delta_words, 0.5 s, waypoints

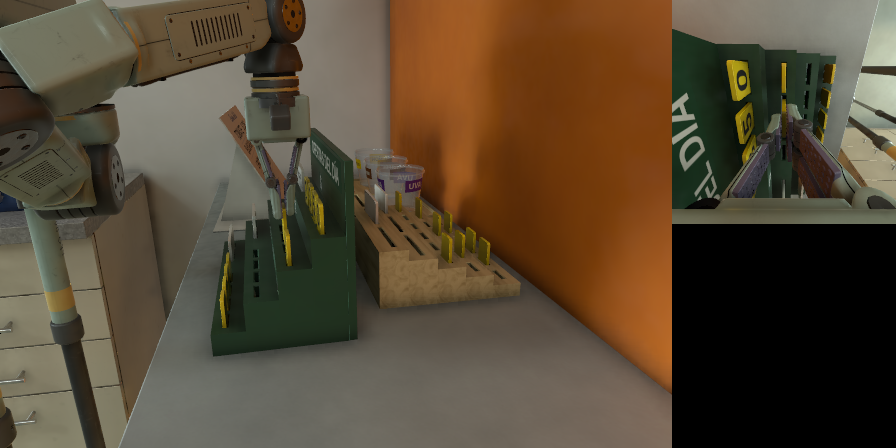R -81 179 678, 0 100 0, -99 0 -16, 4. Base. Camera 359, -1 30 95, 100 4 0

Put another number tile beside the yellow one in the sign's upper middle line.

R down 6 near 2 tipaway 0 close 4 B500500500
